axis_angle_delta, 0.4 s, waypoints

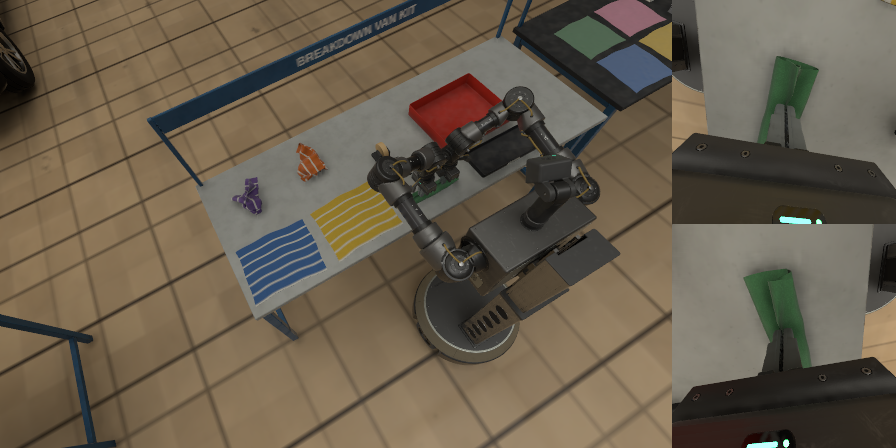R 468 -51 31, 0 0 -100, -100 2 0, 2. L 465 69 31, 0 0 -100, 100 3 0, 2. Base. Camera -134 696 1407, 43 -15 -89, -48 -87 -9

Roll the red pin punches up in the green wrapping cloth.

right position: 0.7 0.1 0.2; rotation: -0.25 -0.63 0.73 0.2; gripper: 2.6
left position: 0.9 0.0 0.0; rotation: 0.19 0.57 0.80 0.4; gripper: 2.6
base: -0.1 0.0 0.0
